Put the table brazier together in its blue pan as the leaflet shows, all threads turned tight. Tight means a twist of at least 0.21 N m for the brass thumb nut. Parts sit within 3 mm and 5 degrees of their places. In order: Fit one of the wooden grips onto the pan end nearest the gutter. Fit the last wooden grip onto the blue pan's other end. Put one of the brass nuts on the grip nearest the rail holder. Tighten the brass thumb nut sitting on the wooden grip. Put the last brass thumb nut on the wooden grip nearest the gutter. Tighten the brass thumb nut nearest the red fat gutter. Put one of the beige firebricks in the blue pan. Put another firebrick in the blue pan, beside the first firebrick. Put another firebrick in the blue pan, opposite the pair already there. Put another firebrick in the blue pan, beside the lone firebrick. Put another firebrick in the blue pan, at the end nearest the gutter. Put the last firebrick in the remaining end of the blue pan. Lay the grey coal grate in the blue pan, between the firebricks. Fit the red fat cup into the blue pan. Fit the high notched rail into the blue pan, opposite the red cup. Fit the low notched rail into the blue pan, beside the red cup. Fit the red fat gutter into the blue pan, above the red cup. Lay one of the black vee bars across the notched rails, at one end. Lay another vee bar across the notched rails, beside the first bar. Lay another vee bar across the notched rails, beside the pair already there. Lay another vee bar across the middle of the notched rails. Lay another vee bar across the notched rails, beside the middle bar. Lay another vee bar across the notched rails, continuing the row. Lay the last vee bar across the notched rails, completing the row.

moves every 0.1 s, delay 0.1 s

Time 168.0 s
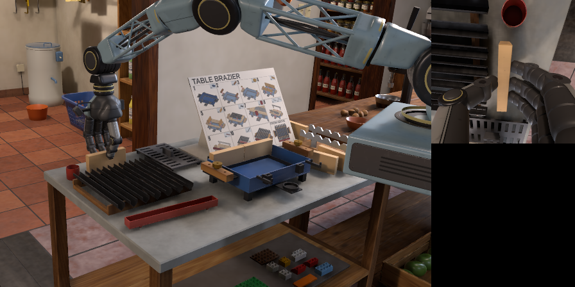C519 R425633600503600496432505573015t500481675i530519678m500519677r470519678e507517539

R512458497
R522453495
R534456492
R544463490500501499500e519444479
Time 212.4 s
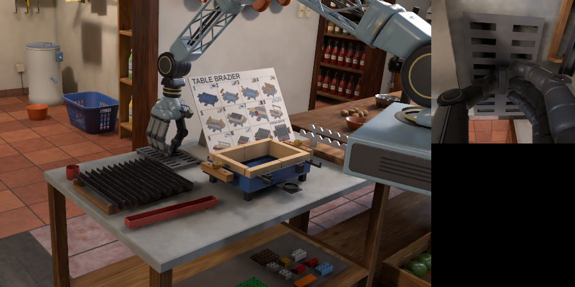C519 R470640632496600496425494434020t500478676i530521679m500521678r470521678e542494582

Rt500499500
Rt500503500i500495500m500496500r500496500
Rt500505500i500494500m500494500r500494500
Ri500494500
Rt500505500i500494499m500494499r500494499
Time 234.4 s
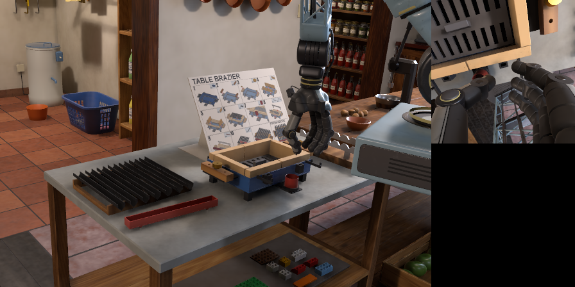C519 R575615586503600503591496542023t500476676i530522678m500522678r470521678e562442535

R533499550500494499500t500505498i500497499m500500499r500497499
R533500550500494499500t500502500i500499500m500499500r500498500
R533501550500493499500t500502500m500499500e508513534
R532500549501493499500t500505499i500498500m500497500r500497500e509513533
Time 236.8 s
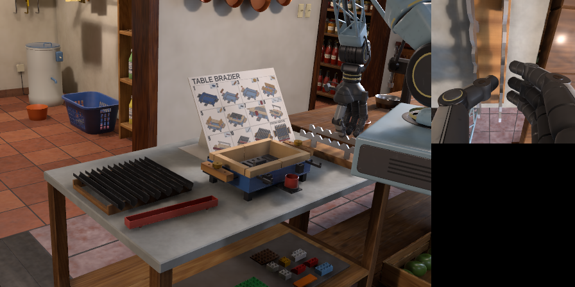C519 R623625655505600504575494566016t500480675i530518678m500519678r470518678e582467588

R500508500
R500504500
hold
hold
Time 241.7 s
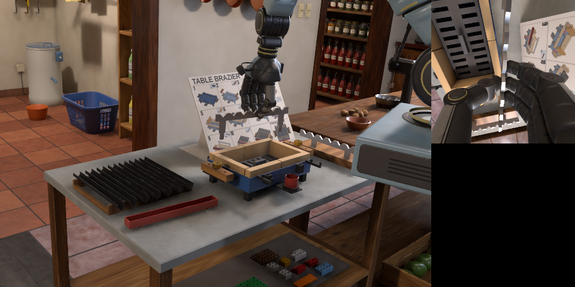C519 R539601619494599509449489586000t500487675i530510678m500510678r470510678e569442546

R485518493500488501500
R495517498500494501500
R500511500
R501504500
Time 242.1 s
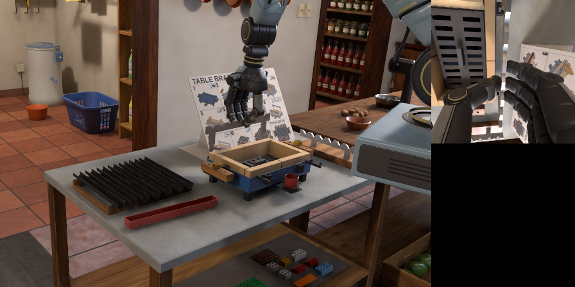C519 R530609615493599508436489576000t500487675i530510678m500510678r470510678e565446549

hold
hold
hold
R501500500499500500500
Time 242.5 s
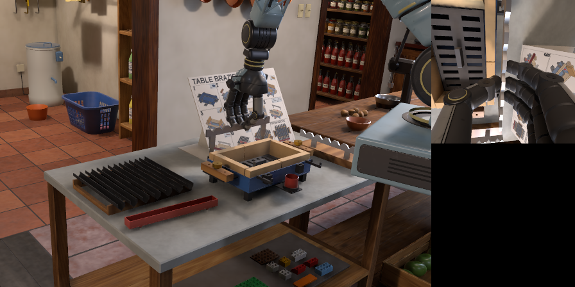C519 R531610615492599509435488575000t500487675i530510678m500510678r470510678e565447550

R501502500498499499500
R501504501
R500505501499500500500
R500505499
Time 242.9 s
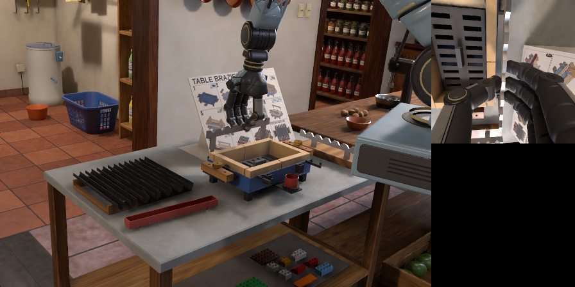C519 R531611616493600507435490575000t500487675i530510678m500510678r470510678e565448551

R500504499
hold
hold
hold
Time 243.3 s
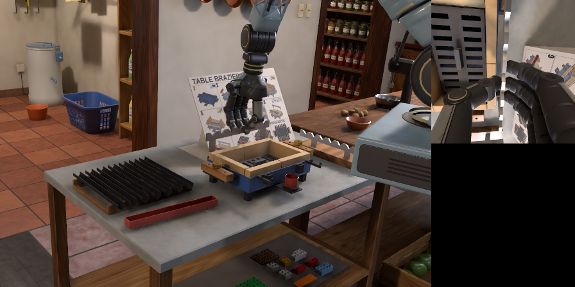C519 R531613615493600507435490575000t500487675i530510678m500510678r470510678e564449553

hold
R500502500
R500505500
R500507500
R500506500
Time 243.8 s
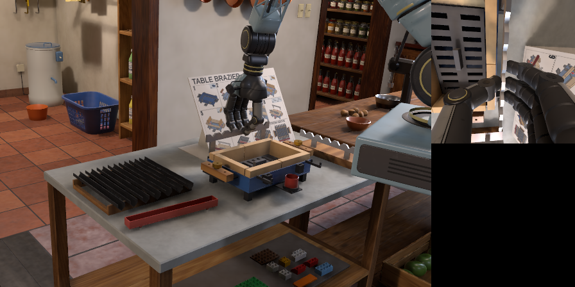C519 R531615616493600507435490575000t500487675i530510678m500510678r470510678e564449553

R501506499
R501506499
hold
R500501500
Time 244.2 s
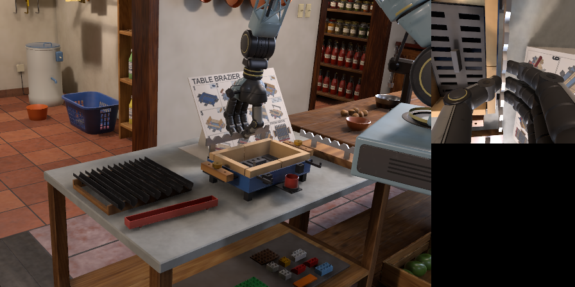C519 R531617615493600507435490575000t500487675i530510678m500510678r470510678e563451555

hold
R500501500499500500500
hold
hold
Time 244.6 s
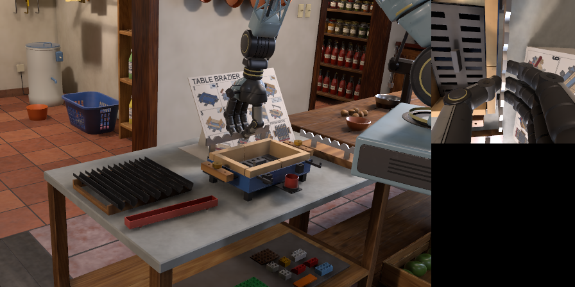C519 R531617615493600506435491575000t500487675i530510678m500510678r470510678e563451555

hold
R500502500t500510496i500494498m500494498r500494498
Rt500501500i500499500m500499500r500499500
Rt500499500i500501500m500501500r500501500
hold
Rt500499500i500501500m500501500r500501500
Ri500501500m500501500r500501500
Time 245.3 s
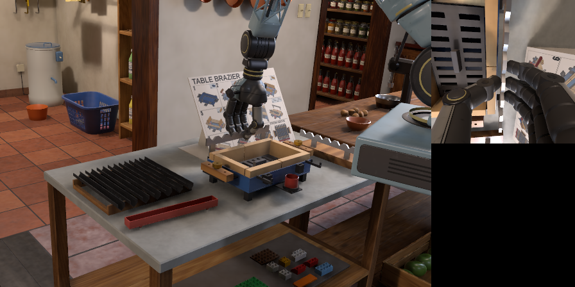C519 R531618615493600506435491575004t500485676i530512678m500512678r470512678e563451556

Rt500497500i500503500m500504500r500503500
Rt500497499
Rm500502500
Rt500499500i500502500m500501500r500503500
Rm500501500
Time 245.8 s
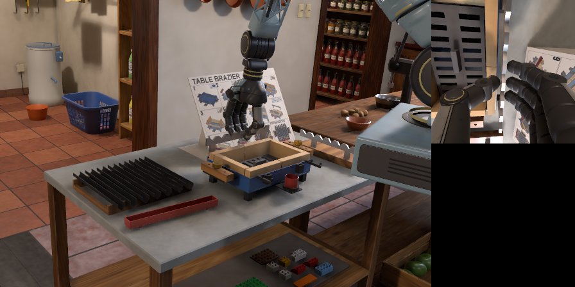C519 R531618615493600506435491575010t500482675i530515678m500515678r470515678e563451556

hold
hold
R500491500
R501482501500499500500
R507475504500492499500t500499501e512486489
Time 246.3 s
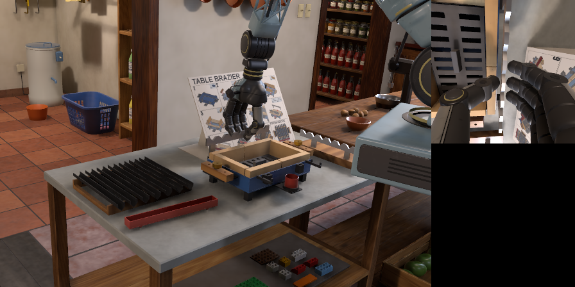C519 R531617615493600506435491575011t500482675i530516678m500516678r470517678e564451555

R516476508500485499500t500498501i500502500m500502500r500502500e519486496
R529480516500480499500t500498500
R542486522500479500500t500498500i500502500
R549493526500478500500
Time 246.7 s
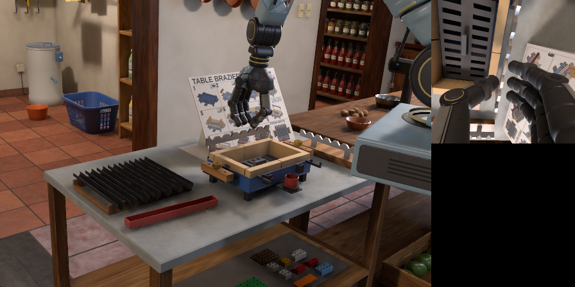C519 R537608618493600505423491563014t500481676i530517678m500517678r470518678e571445554

R549498527499478499500
R548500526499476499500
R548500526500474499500
R551500527500473500500
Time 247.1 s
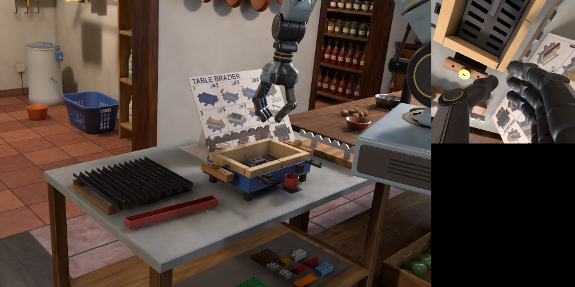C519 R556606628492600502407492535016t500479676i530518678m500518678r470519678e587444563

R551499527500472499500
R551500528500473499500
R551500528501474499500
R551502527501476500500e533507519
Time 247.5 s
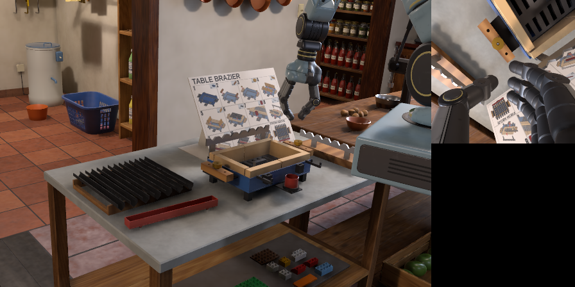C519 R577606638493600499400493497016t500479676i530518678m500518678r470519678e603445572

R551504527500477500500
R549510526500474499500
R546517525501470499500
R532527516501472499500
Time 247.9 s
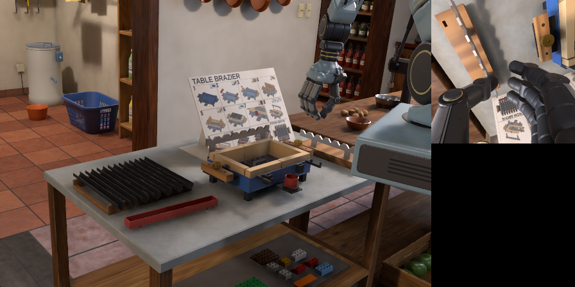C519 R598607649494600497407493463016t500479676i530518678m500518678r470519678e617448580

R515535508501477500500
R502534502501486500500
R499526500501493500500
R500513500
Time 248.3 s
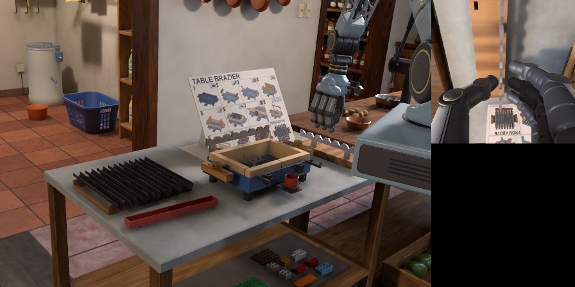C519 R607620653495600495424493435016t500479676i530518678m500518678r470519678e625457590

R500505499
hold
hold
hold
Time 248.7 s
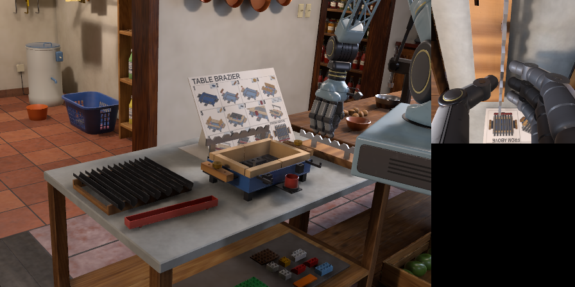C519 R607624653495600496425494434016t500479676i530518678m500518678r470519678e624459592

R501503499
R501507498499501499500
R501515498
R500519499
R500519499
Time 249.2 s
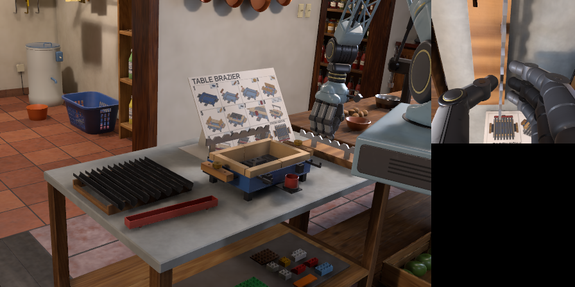C519 R607625652496600495425494434016t500479676i530518678m500518678r470519678e624461594

R500513500
R500506500
hold
hold
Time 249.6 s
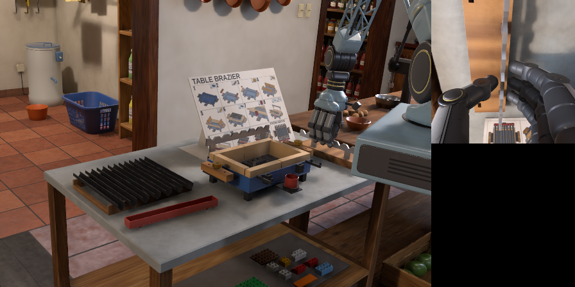C519 R607632652496600495425494434016t500479676i530518678m500518678r470519678e623465597

Rt500502500i500497500m500498500r500497500
Rt500505500i500494500m500495500r500494500
Rt500505500
Rt500505500i500494500m500495500r500494500
Rt500505500i500494500m500495500r500494500
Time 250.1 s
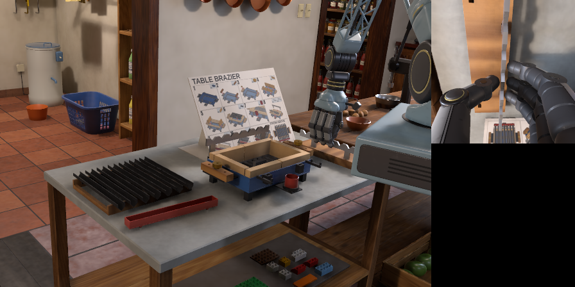C519 R607632652496600495425494434009t500482676i530514679m500515678r470514678e623465597

Rt500505500i500494500m500495500r500494500
Rt500500499i500498499m500495500r500498499
Rt500505498i500496498m500498499r500496498
R500501500t500514493i500492496m500495497r500492496
